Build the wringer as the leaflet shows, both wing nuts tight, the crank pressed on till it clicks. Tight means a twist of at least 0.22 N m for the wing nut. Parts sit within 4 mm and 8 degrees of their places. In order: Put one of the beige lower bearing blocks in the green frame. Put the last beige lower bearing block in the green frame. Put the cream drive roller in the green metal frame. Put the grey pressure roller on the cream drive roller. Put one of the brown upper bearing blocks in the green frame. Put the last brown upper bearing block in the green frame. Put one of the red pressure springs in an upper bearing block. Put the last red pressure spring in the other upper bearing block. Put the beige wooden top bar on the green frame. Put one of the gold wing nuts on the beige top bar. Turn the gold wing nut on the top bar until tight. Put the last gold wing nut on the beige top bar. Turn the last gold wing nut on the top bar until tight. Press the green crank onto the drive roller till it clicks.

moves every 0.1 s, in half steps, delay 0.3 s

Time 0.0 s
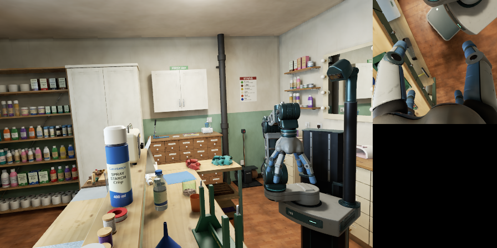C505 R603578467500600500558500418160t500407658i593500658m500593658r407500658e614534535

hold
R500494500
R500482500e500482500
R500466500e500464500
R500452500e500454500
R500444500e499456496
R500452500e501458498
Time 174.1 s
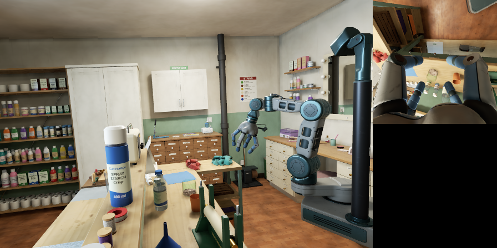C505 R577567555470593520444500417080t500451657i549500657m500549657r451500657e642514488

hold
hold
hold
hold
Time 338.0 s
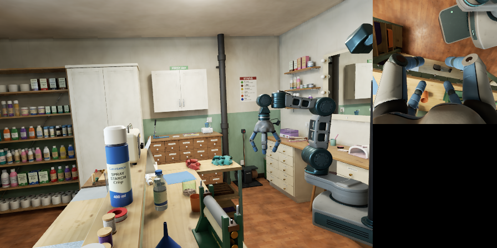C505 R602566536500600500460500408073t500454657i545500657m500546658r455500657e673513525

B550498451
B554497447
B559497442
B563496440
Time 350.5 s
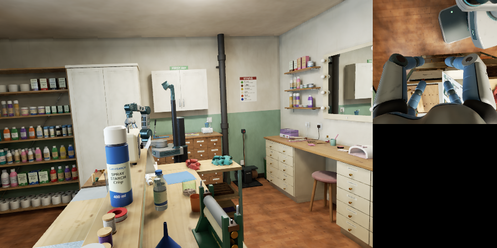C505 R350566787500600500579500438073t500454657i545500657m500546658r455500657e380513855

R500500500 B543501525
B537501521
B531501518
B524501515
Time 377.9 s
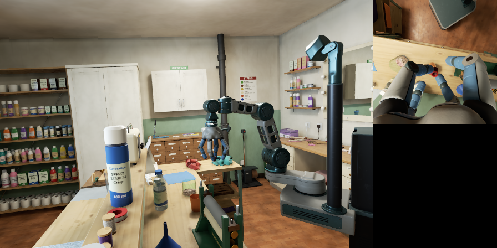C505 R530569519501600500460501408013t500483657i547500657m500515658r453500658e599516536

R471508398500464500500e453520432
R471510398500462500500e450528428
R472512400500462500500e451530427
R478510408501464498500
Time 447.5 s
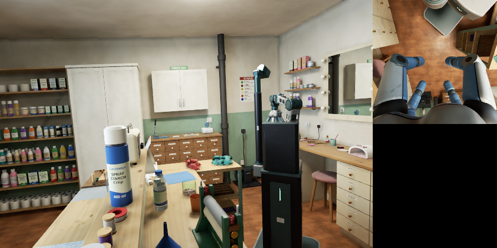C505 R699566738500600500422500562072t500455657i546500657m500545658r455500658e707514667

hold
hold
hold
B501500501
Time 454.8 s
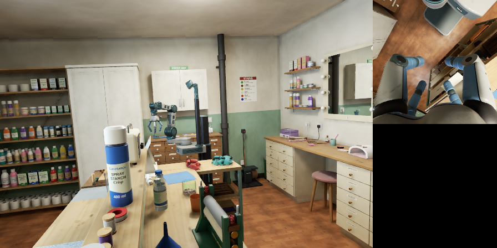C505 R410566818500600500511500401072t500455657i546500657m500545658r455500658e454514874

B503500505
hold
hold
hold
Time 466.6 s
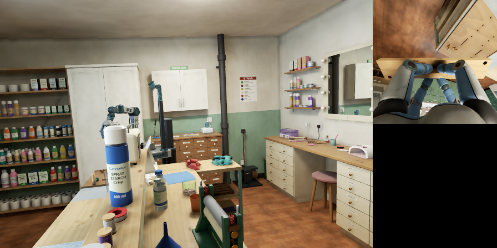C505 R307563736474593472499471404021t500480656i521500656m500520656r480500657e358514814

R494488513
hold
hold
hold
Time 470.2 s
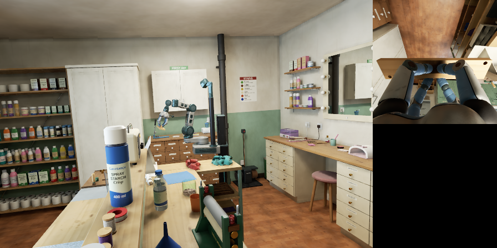C505 R428556837464593491454474415021t500480656i520500656m500520656r480500657e511515869

Ri471498481m499471482r530498482 B448502475
Ri471498481m499471482r530498482 B452501477
Ri471498481m499471482r530498482 B456501480
Ri471498481m499471482r530498482 B460501481
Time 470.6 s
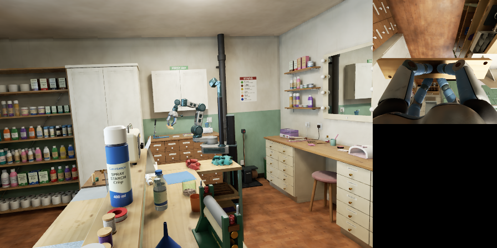C505 R452556844463593494447474419021t500480656i520500656m500520656r480500657e538515869

Ri471498481m499471482r530498482 B465501483
R498500499i471498481m499471482r530498482 B471501486
Ri471498481m499471482r530498482e496498507 B476501489
Ri471498481m499471482r530498482 B481501492
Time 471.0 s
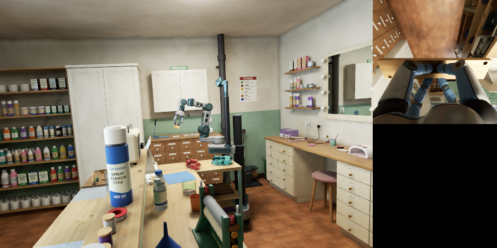C505 R469556848463593497442474423021t500480656i520500656m500520656r480500657e558515867

Ri471498481m499471482r530498482 B486500494
Ri471498481m499471482r530498482 B492500496
Ri471498481m499471482r530498482
Ri471498481m499471482r530498482
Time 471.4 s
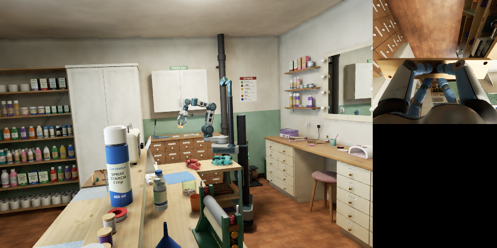C505 R479556849463593498440474425021t500480656i520500656m500520656r480500657e568514867

Ri471498481m499471482r530498482
Ri471498481m499471482r530498482
Ri471498481m499471482r530498482
Ri471498481m499471482r530498482
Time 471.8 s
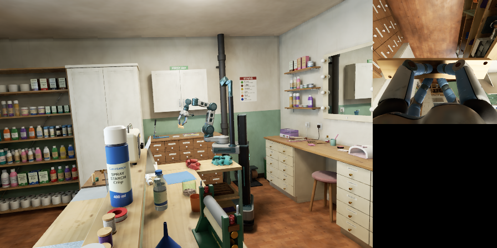C505 R480557849463593498439474425021t500480656i520500656m500520656r480500657e570514866

Ri471498481m499471482r530498482
Ri471498481m499471482r530498482
Ri471498481m499471482r530498482
Ri471498481m499471482r530498482
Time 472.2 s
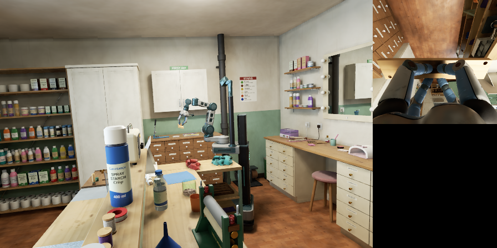C505 R480556850463593498439474425021t500480656i520500656m500520656r480500657e570514866

Ri471498481m499471482r530498482
Ri471498481m499471482r530498482 B499500499
Ri471498481m499471482r530498482 B496500497
Ri471498481m499471482r530498482 B492500493
Ri471498481m499471482r530498482 B489500490
Ri471498481m499471482r530497482 B485500486
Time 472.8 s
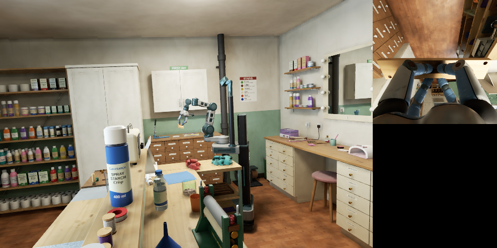C505 R480557850463593498439474425021t500480656i520500656m500520656r480500657e571514866

Ri471498481m499471482r530497482 B481500483
Ri471497481m499471482r530497482 B477500480
R502498501i471497481m499471482r530497482 B474500477
Ri471497481m499471482r530497482 B470501473
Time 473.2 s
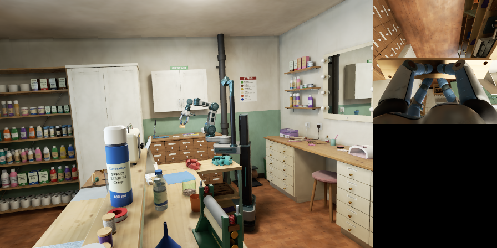C505 R485557853463593500436474428021t500480656i520500656m500520656r480500657e575514866

Ri471497481m499471482r530497482 B467501470
Ri471497481m499471482r530497482 B464501468
Ri471497481m499471482r530497482 B460501465
R502498501i471497481m499471482r530497482 B457502460
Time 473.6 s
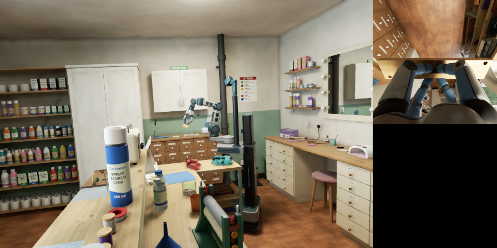C505 R497557859463593503430474433021t500480656i520500656m500520656r480500657e587514865

Ri471497481m499471482r530497482 B454502457
Ri471497481m499471482r530497482 B451502455
Ri471497481m499471482r530497482 B448502453
Ri471497481m499471482r530497482 B445503449
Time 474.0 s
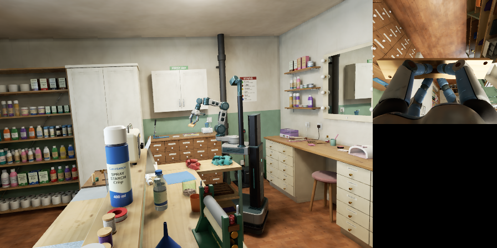C505 R516556866463593507423474441021t500480656i520500656m500520656r480500657e605514862

Ri471497481m499471482r530497482 B442503447
Ri471497481m499471482r530497482 B440503446
Ri471497481m499471482r530497482 B438503444
Ri471497481m499471482r530497482 B436504441
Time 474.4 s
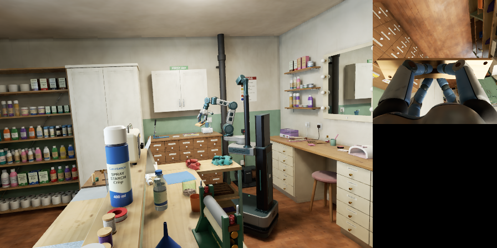C505 R541556872465593512415474453021t500480656i520500656m500520656r480500657e628514854

Ri471497481m499471482r530497482 B434504439
Ri471497481m499471482r530497482 B433504438
R500498500i471497481m499471482r530497482 B431504437
Ri471497481m499471482r530497482 B429505435
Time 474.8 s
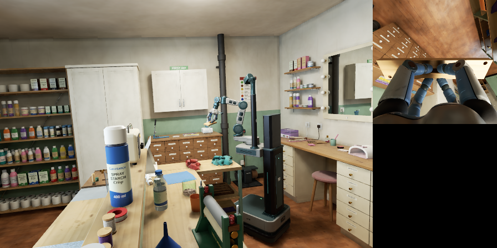C505 R571556874468593518408474469021t500480656i520500656m500520656r480500657e653514841

Ri471497481m499471482r530497482 B428505434
Ri471497481m499471482r530497482 B427505434
Ri471497481m499471482r530497482 B426505434
Ri471497481m499471482r530497482 B425505432
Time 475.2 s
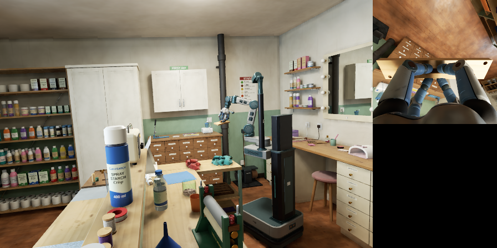C505 R605556870472593524404474488021t500480656i520500656m500520656r480500657e679514822

Ri471497481m499471482r530497482 B425505432
Ri471497481m499471482r530497482 B425505432
Ri471497481m499471482r530497482 B425505431
Ri471497481m499471482r530497482 B425506431
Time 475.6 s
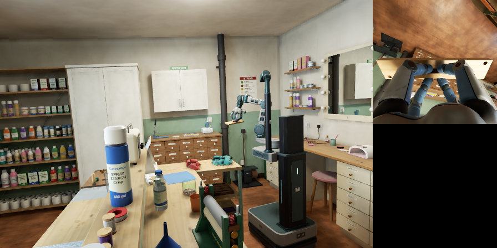C505 R639556858477593530404474508021t500480656i520500656m500520656r480500657e701514795

Ri471497481m499471482r530497482 B425506431
R500500500i471497481m499471482r530497482 B425505434
Ri470497481m499471482r530497482 B426505436
Ri470497481m499471482r530497482 B427505435
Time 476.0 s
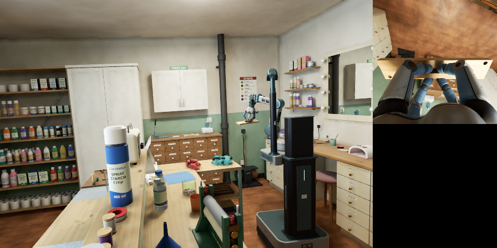C505 R670556839484593534408474529021t500480656i520500656m500520656r480500657e718514765

Ri471497481m499471482r530497482 B428505435
Ri471497481m499471482r530497482 B429505438
Ri471497481m499471482r530497482 B430504439
Ri470497481m499471482r530497482 B432504441
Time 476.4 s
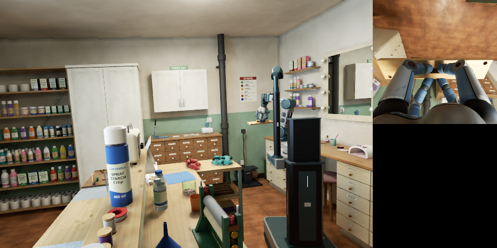C505 R696556814492593536416474547021t500480656i520500656m500520656r480500657e727514731

Ri470497481m499471482r530497482 B434504442
Ri470497481m499471482r530497482 B436504444
Ri471497481m498471482r530497482 B438503447
Ri470497481m498471482r530497482 B440503448
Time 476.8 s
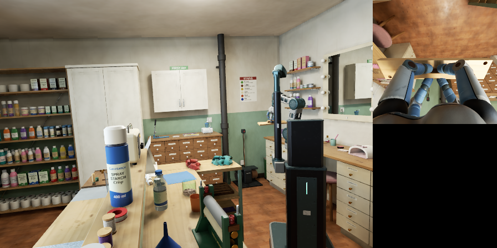C505 R715556786499593537427474563021t500480656i520500656m500520656r480500657e729514699

Ri470497481m498471482r530497482 B443503449
Ri470497481m498471482r530497482 B445503452
Ri470497481m498471482r530497482 B448502456
Ri470497480m498471482r530497481 B450502458
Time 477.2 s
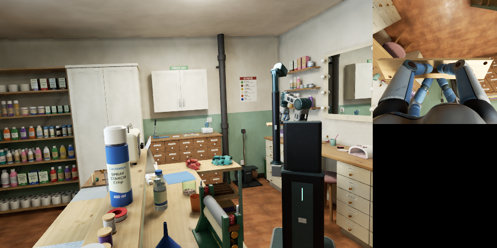C505 R727556759506593537439474575021t500480656i520500656m500520656r480500657e726514670

R497500501i470497480m498471482r530497481 B453502459
Ri470497481m498471483r530497482 B457502462
Ri471497481m498471483r530497482 B460501466
Ri471497481m498471482r530497482 B463501470
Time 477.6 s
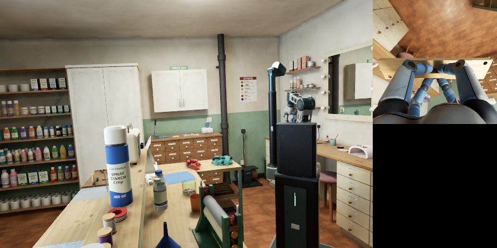C505 R733556735511593536450474583021t500480656i520500656m500520656r480500657e719514646

Ri470497480m498471482r530497481 B466501471
Ri470497480m498471482r530497481 B469501474
Ri470497481m498471483r530497482 B473500478
Ri471497481m498471483r530497482 B477500481
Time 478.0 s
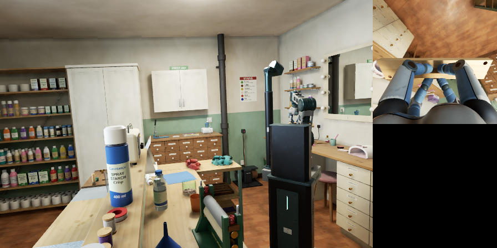C505 R735556716515593534460474588021t500480656i520500656m500520656r480500657e711514629

Ri471497480m498471482r530497481 B480500483
R500498500i470497480m498471482r530497481 B484500485
Ri471497481m498471483r530497482 B488500489
R499500502i471497481m498471482r530497481 B491500491
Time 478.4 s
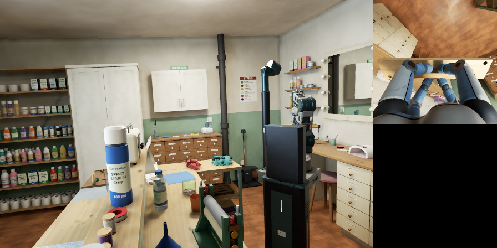C505 R735557703517593533466474590021t500480656i520500656m500520656r480500657e705514618

Ri471497481m498471482r530497481 B495500493
Ri471497481m498471482r530497481
Ri471497481m498471482r530497481
Ri471497481m498471482r530497481
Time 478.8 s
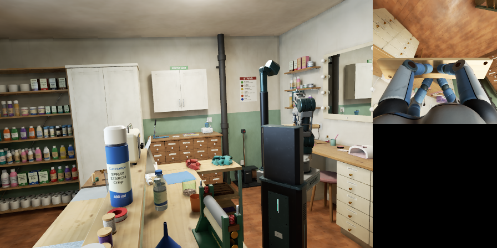C505 R735556698518593533468474591021t500480656i520500656m500520656r480500657e701514613

Ri471497481m498471482r530497481
Ri471497481m498472482r530497481
Ri471497481m498472482r530497481
Ri471497481m498472482r530497481
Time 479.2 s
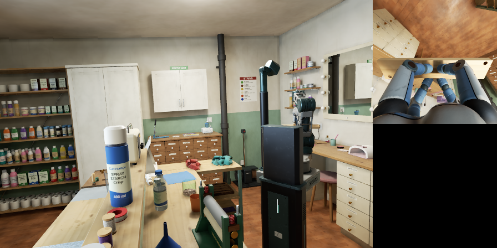C505 R735556698518593533469474591021t500480656i520500656m500520656r480500657e701514612

Ri471497481m498472483r530496482
Ri471497481m498472483r530496482
Ri471497481m498472483r530496482
Ri471497481m498472482r530496481
Ri471496481m498472482r530496481 B499500502
Ri471496481m498472483r530496482 B496500507
Ri471496481m498472483r530496482 B493500514
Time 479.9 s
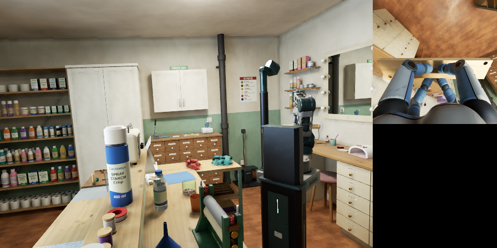C505 R735556698518593532469474591021t500480656i520500656m500520656r480500657e701514612

Ri471496481m498472483r530496482 B490500521
R498498499i471496481m498472482r530496481 B487500527
Ri471496481m498472482r530496481 B484499533
R498498499i471496481m498472483r530496482 B480499539
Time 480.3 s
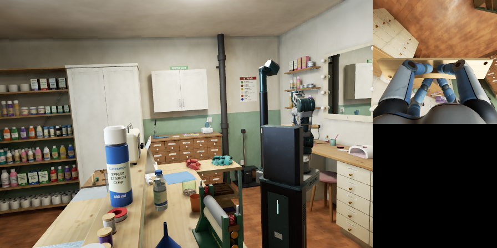C505 R731556698517593533467474591021t500480656i520500656m500520656r480500657e700514612

Ri471496481m498472483r530496482 B477499543
Ri471496481m498472482r530496481 B475499548
Ri471496481m498472482r530496481 B473498554
R498500499i471496481m498472483r530496481 B470498559
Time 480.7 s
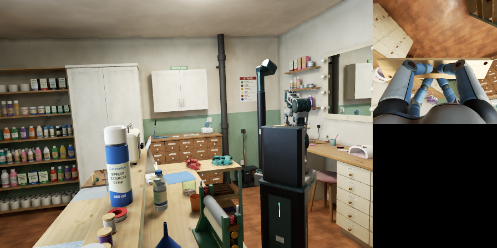C505 R714557699514593534458474587021t500480656i520500656m500520656r480500657e692514610

Ri471496481m498472483r530496481 B467498562
Ri471496481m498472483r530496481 B465498566
Ri471496481m498472483r530496481 B464497570
R498498499i471496481m498472483r530496481 B462497574
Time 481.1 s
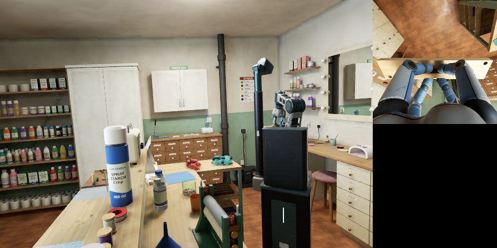C505 R686557697508593536444474579021t500480656i520500656m500520656r480500657e679514605

Ri471496481m498472483r530496481 B460497575
Ri471496481m498472483r530496481 B458497578
Ri471496481m498472483r530496481 B457496581
Ri471496481m498472483r530496481 B456496582
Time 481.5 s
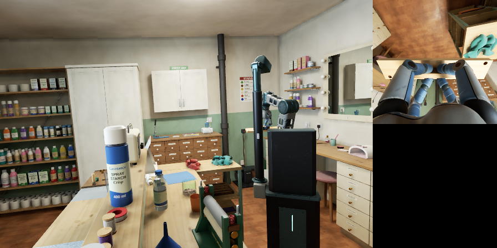C505 R650557686500593537429474565021t500480656i520500656m500520656r480500657e664514596

Ri471496481m498472483r530496481 B456496582
Ri471496481m498472483r530496481 B455496582
Ri471496481m498472483r530496481 B455496584
Ri471496481m498472483r530496481 B455496584
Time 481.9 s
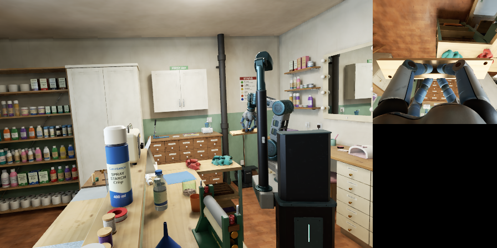C505 R613557665491593536415474546021t500480656i520500656m500520656r480500657e649514582

Ri471496481m498472483r530496481 B455496584
Ri471496481m498472483r530496481 B455496582
Ri471496481m498472483r530496481 B456496581
Ri471496481m498472483r530496481 B457496580
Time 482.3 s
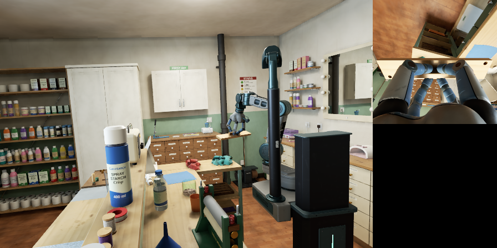C505 R581557634482593533406474522021t500480656i520500656m500520656r480500657e637514562

Ri471496481m498472483r530496481 B458496578
Ri471496481m498472483r530496481 B459496576
R502498501i471496481m498472483r530496481 B460496573
Ri471496481m498472483r530496481 B462496569
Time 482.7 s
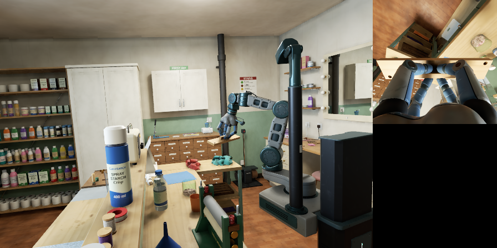C505 R559557597475593527403474498021t500480656i520500656m500520656r480500657e631514541

Ri471496481m498472483r530496481 B464497565
Ri471496481m498472483r530496481 B466497561
Ri471496481m498472483r530496481 B469497558
Ri471496481m498472483r530496481 B471497553
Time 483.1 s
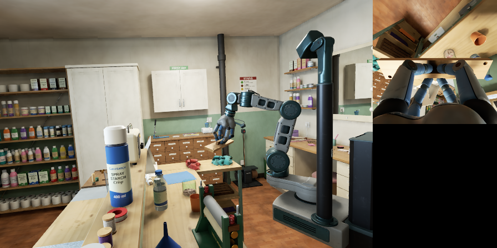C505 R547556559469593521406474476021t500480656i520500656m500520656r480500657e630514521

Ri471496481m498472483r530496481 B473498546
R501498503i471496481m498472483r530496481 B476498540
Ri471496481m498472483r530496481 B479498536
Ri471496481m498472483r530496481 B481498532
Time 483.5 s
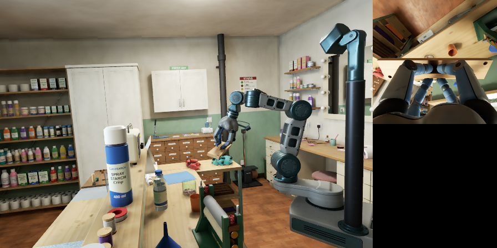C505 R544557528466593515412474459021t500480656i520500656m500520656r480500657e633514505

Ri471496481m498472483r530496481 B484498526
Ri471496481m498472483r531496481 B488499520
R501500504i471496481m498472483r531496481 B491499515
Ri471496481m498472483r531496481 B494499511
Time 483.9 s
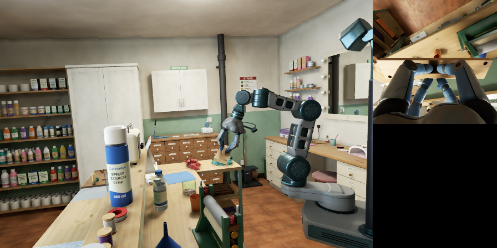C505 R546556508464593511418474449021t500480656i520500656m500520656r480500657e636514495

Ri471496481m498472483r530496481 B497499507
Ri471496481m498472483r530496481
Ri471496481m498472483r531496481
Ri471496481m498472483r531496481
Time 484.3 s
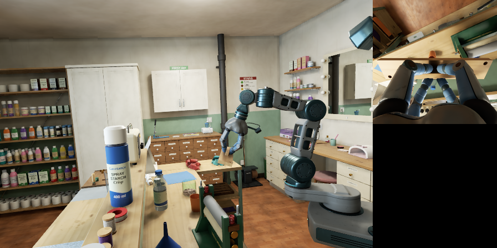C505 R547556501464593509420474446021t500480656i520500656m500520656r480500657e639514491

Ri471496481m498472483r531496481
Ri471496481m498472483r531496481
Ri471496481m498473483r531496481
Ri471496481m498473483r531496481
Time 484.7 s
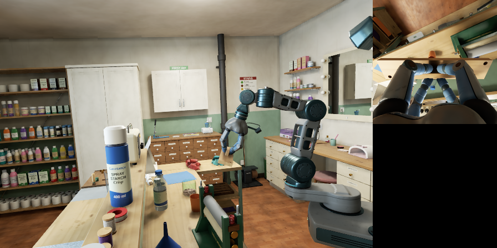C505 R547556501464593509420474446021t500480656i520500656m500520656r480500657e639514491

Ri471496481m498473483r531496481
Ri471496481m498473483r531496481
Ri471496481m498473483r531496481
R501498498i471496481m498473483r531496481
R497500491499498502500i471496481m498473483r531496481
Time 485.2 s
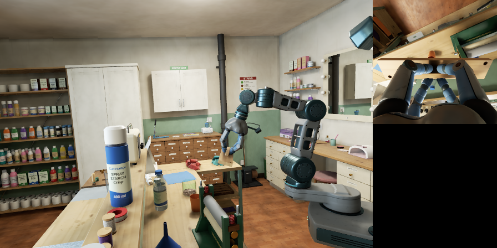C505 R547556500464593509420474446021t500480656i520500656m500520656r480500657e639514491

R492502478501494504500i471496481m498473483r531496481
R487506458500490513500i471496481m498473483r531496481
R479510436499486521500i471496481m498473483r531496481
R474514420497482527500i471496481m498473483r531496481
R470514406495478528500i471496481m498473483r531496481
